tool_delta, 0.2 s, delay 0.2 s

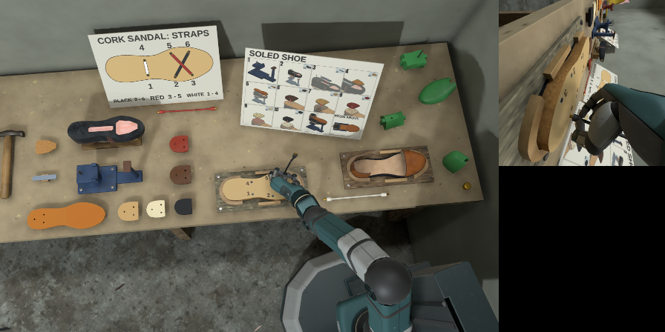R 119 1428 398, 16 62 76, -96 -9 28, 0, tips 17 34 107, 19 56 109, 7 44 69. Base. Camera 1482, 0 96 28, 100 0 0

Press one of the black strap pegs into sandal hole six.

R508499506496500512501t502511495i502489493m500500499 B500500500
